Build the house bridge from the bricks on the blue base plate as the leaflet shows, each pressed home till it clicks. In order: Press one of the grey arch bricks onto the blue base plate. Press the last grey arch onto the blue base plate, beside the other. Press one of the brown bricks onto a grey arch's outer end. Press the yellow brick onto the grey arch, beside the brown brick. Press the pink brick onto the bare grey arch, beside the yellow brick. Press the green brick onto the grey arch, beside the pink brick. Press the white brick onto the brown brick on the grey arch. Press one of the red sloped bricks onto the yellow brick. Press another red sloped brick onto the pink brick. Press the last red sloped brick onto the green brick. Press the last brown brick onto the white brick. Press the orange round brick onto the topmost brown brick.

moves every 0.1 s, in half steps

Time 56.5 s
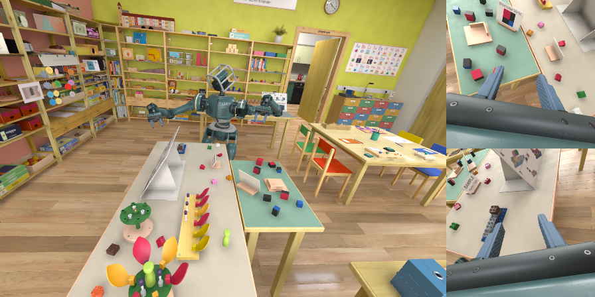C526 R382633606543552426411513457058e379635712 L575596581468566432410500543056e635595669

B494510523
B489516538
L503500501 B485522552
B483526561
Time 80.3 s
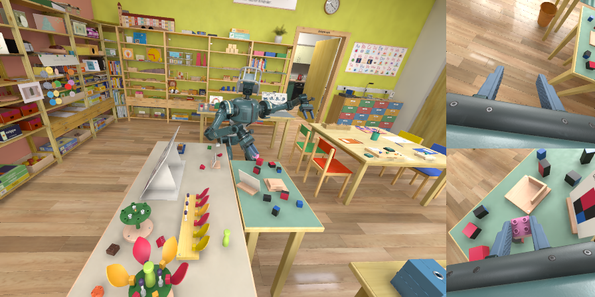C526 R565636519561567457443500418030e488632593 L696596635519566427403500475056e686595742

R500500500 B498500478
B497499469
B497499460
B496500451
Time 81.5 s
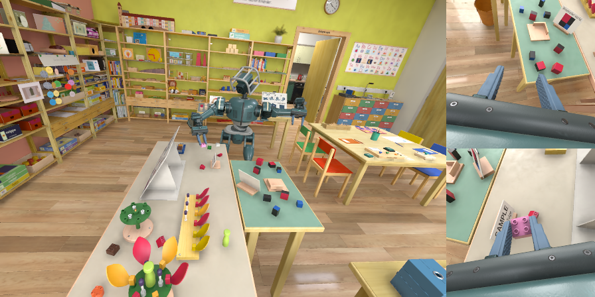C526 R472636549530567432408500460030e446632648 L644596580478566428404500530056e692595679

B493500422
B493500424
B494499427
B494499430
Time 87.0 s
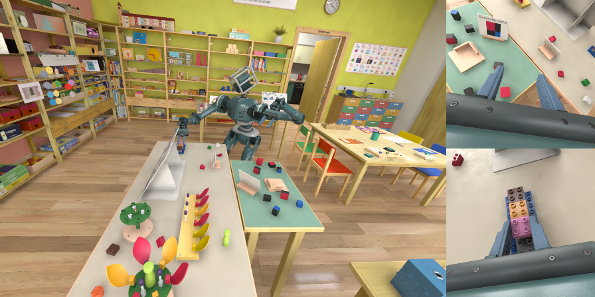C526 R429662596504566425400500494030e445642707 L580596560447566447429500571056e666595622

R499546503509500499500
R499548503
R499548503
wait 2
R499534503507500500500
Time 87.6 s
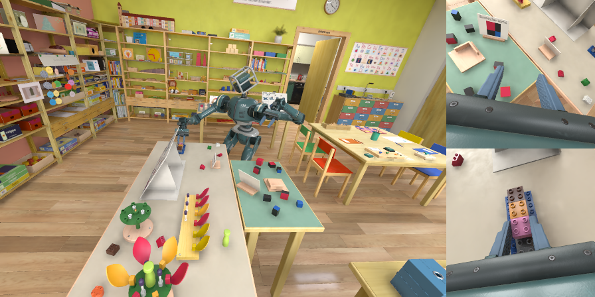C526 R429663596504566425400500494030e445642707 L580596560447566447429500571056e666595622

R500520500504500500500
R500510500503500501500
R500502500500500500514
R500500500
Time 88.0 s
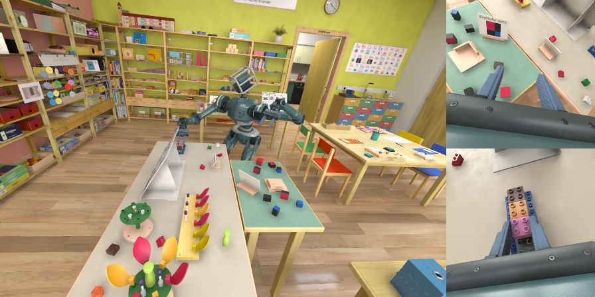C526 R429663596505566425400500494030e445642707 L580596560447566447429500571056e666595622

hold
hold
hold
hold
R500492500500500500512
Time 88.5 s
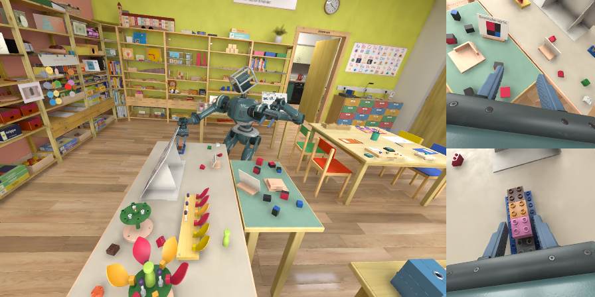C526 R429663596504566425400500494044e445642707 L580596560447566447429500571056e666595622

R502480499500500500514
R507464500
R518452502
R545454507503504501500e499498498
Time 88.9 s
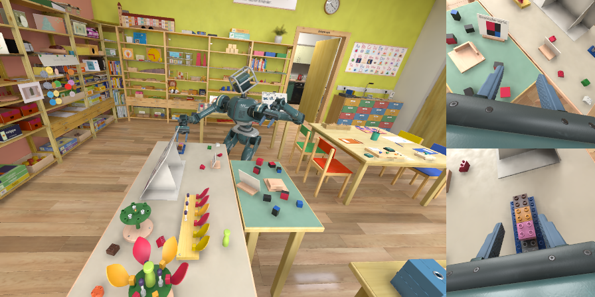C526 R431655596504566425400500494058e444640707 L580596560447566447429500571056e666595622

R569464510504506500500e506508498
R586478511504508500500
R596494512504508500500
R600506514503508498500
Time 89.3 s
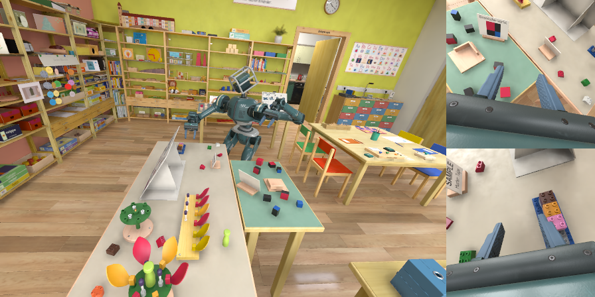C526 R449650599500569427400500500058e446642706 L580596560447566447429500571056e666595622

R600512514502508499500
R600518514504508500500
R598522515504508500500
R592528517504506500500
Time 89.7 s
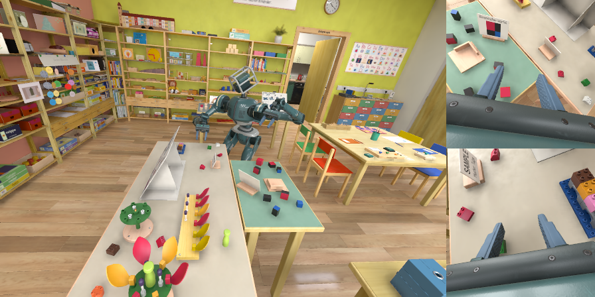C526 R471653602495570429400500506058e451648703 L580596560447566447429500571056e666595622

R582528516504506500500
R560522511
R539514508502502499500
R518508505
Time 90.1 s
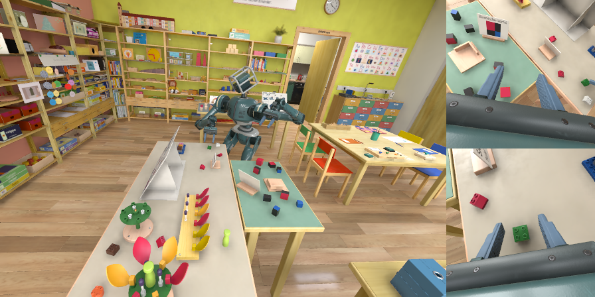C526 R485658605493572431400500510058e457653701 L580596560447566447429500571056e666595622

R504504500500500500500
R500502500
hold
R500502500500500500492
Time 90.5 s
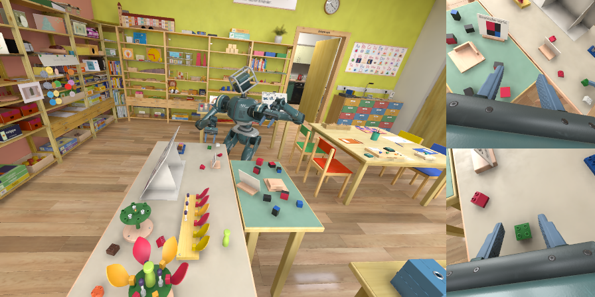C526 R486658605493572431400500510058e457653701 L580596560447566447429500571056e666595622

R502514499500498500500
R504528500500496500489
R503542501500496500500
R503548501500496500500
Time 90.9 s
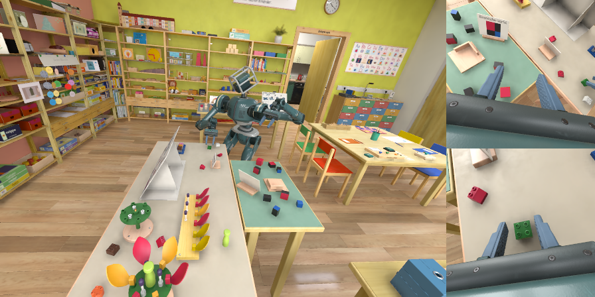C526 R486664605495572431400500508046e458655703 L580596560447566447429500571056e666595622

R502536499
R500520500
R500508500
hold
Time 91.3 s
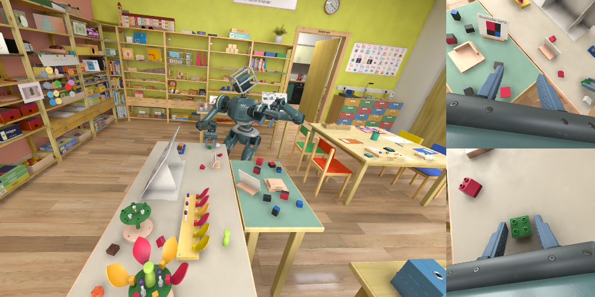C526 R487669605495572431400500507046e459656706 L580596560447566447429500571056e666595622

hold
R500500500500500500460
R500500500500500500460
R500500500500500500460
